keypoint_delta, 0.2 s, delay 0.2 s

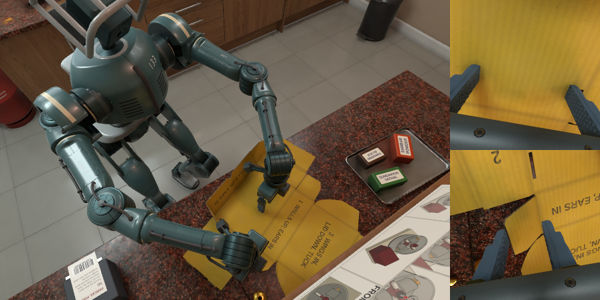R 44 781 161, 22 97 14, 59 -24 77, 41. L 113 834 362, 0 100 0, 62 0 78, 103. Base. Camera 849, -4 84 55, 100 5 0

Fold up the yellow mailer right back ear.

R481547472517497524509488515 L502521500500501502495499495 B500500500
